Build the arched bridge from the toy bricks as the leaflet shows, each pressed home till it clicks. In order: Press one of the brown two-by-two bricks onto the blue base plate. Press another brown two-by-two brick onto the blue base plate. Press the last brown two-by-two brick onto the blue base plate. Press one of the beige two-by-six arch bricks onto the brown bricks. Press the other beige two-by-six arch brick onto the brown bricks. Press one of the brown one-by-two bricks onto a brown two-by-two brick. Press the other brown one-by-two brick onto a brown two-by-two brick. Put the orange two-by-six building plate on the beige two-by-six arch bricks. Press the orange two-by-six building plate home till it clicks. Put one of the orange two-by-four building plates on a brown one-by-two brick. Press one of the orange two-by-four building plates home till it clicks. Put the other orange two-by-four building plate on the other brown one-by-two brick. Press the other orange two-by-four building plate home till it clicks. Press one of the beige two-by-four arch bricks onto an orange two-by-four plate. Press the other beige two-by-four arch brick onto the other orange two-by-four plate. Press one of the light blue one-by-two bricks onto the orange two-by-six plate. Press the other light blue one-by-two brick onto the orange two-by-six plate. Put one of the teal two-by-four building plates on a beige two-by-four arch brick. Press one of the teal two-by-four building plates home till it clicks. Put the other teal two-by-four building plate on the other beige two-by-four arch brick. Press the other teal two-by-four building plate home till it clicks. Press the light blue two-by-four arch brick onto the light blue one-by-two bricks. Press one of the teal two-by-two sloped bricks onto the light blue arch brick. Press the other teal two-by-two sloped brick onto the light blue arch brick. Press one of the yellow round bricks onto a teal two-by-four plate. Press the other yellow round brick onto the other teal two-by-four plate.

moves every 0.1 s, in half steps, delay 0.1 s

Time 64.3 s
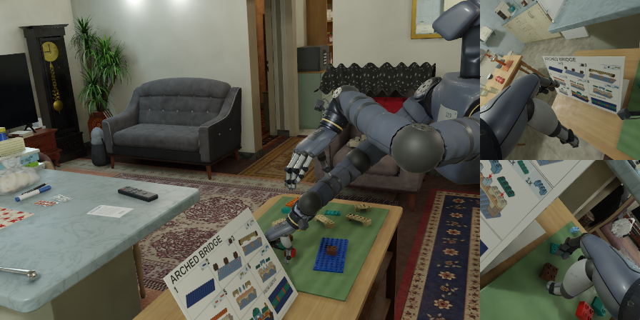C516 R516681579495600501401495515053t515513624i524580626m506581625r490541566l479539560e599621636 L538597530500600500593500537096t515512623i521394624m504394625r487393622l472396602e584560461

R505460505
R519446522498510496500
R536440539497518492500
R536440535499516492500e491482523
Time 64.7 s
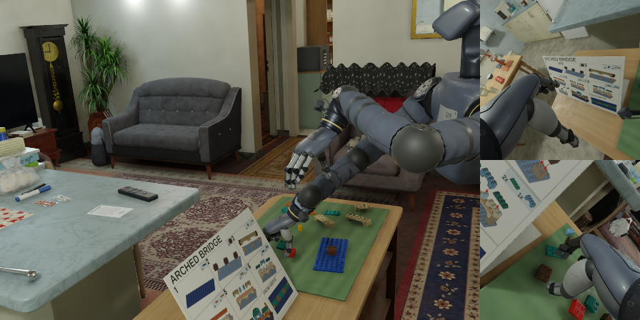C516 R518674581496600501402496518053t515513624i524580626m506581625r490541566l479539560e599620639 L538597530500600500593500537096t515512623i521394624m504394625r487393622l472396602e584560461

R525444523501512494500
R513466512
R505490505500502498500
hold
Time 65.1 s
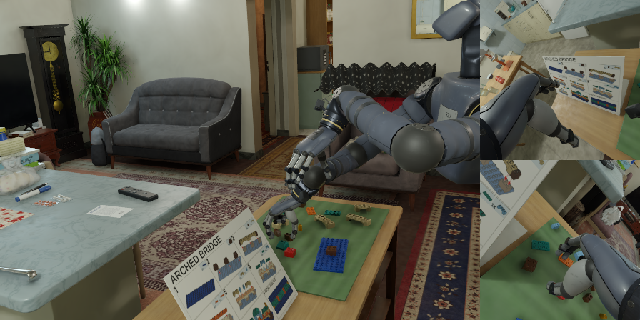C516 R523663586500600500404500527053t515513624i524580626m506581625r490541566l479539560e599618645 L538597530500600500593500537096t515512623i521394624m504394625r487393622l472396602e584560461

R502500502
hold
hold
R504524498
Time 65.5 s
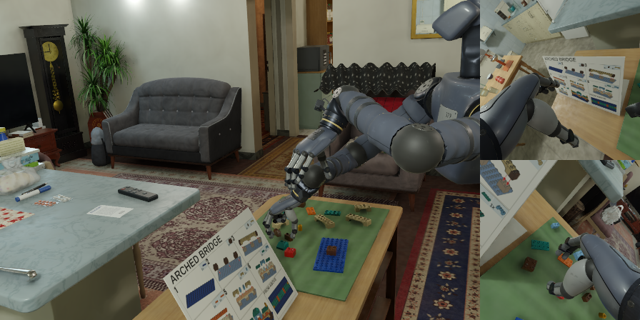C516 R523663586500600500404500527053t515513624i524580626m506581625r490541566l479539560e599618645 L538597530500600500593500537096t515512623i521394624m504394625r487393622l472396602e584560461

R500548496500498502500
R486562480502490504500
R472566464501482508500
R476560467501482508500
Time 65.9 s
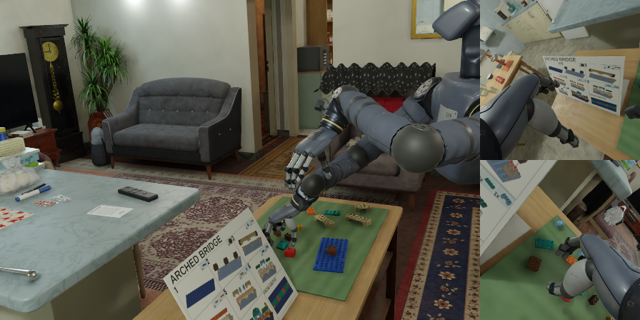C516 R521671585499600501403499524053t515513624i524580626m506581625r490541566l479539560e600620642 L538597530500600500593500537096t515512623i521394624m504394625r487393622l472396602e584560461

R486550478501488506500
R495528491500494504500
hold
hold
